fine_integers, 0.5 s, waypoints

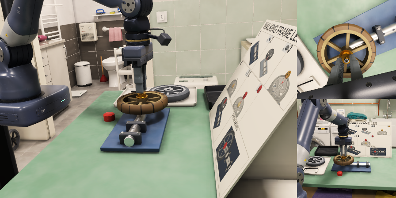R 579 -89 954, -2 0 -100, 2 -100 0, 17. Base. Camera 869 -825 1170, -33 89 -30, 94 32 -7
57919,-8887,95371,-31388,-315,328,1674,0,0,0

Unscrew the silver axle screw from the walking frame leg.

57926,-8878,95352,-27221,15791,307,1673,0,-1,-1
